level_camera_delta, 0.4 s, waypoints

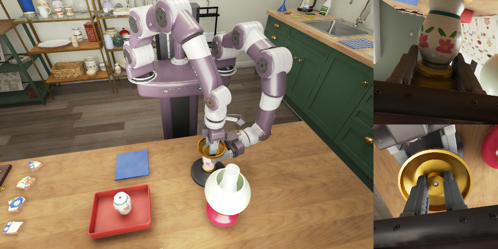R 90 564 499, -1 100 1, 23 1 -97, 27. L 90 601 500, -92 21 -33, 34 0 -94, 55. Base. Camera 1525, 0 67 74, 100 0 0

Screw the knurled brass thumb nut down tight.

R500500500500502500514 L500500499500500500520 B500500500
